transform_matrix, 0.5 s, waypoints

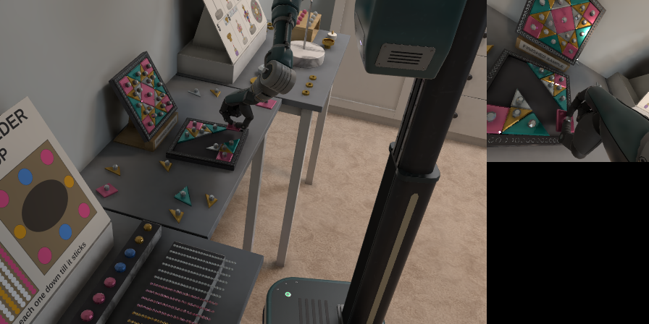R 354 -205 839, 4 -2 -100, 84 -54 4, 2, tips 18 34 106, 19 57 108, 7 45 65, -10 42 58, -22 41 52. Base. Camera 333 1042 1640, -1 -80 -60, -100 -5 8
matrix: 0.538 0.842 0.038 0.354 0.843 -0.537 -0.019 -0.205 0.004 0.042 -0.999 0.839; gripper: 0.002; thumb: 0.018 0.034 0.106; index: 0.019 0.057 0.108; middle: 0.007 0.045 0.065; ring: -0.010 0.042 0.058; little: -0.022 0.041 0.052
base: 0.000 0.000 0.000

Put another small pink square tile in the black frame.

matrix: 0.545 0.837 0.039 0.354 0.838 -0.545 -0.019 -0.204 0.005 0.043 -0.999 0.821; gripper: 0.000; thumb: 0.018 0.036 0.105; index: 0.019 0.053 0.106; ring: -0.010 0.040 0.059; little: -0.021 0.041 0.052
base: 0.000 0.001 0.000
